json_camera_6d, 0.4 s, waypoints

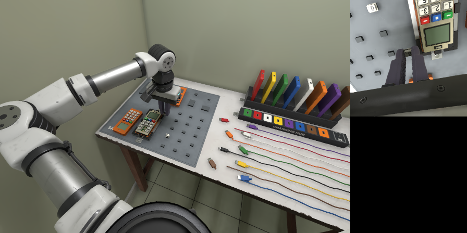R -40 -20 636, 0 67 74, -92 -28 26, 11. Base. Camera 513, 0 -68 -74
{"arm": {"position": [-0.040, -0.020, 0.636], "rotation": [-0.383, 0.683, -0.622, -0.924, -0.283, 0.258], "gripper": 0.011}, "base": [0.000, 0.000, 0.000]}

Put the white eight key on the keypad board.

{"arm": {"position": [-0.111, 0.018, 0.608], "rotation": [-0.382, 0.680, -0.625, -0.924, -0.281, 0.259], "gripper": 0.009}, "base": [0.000, 0.000, 0.000]}
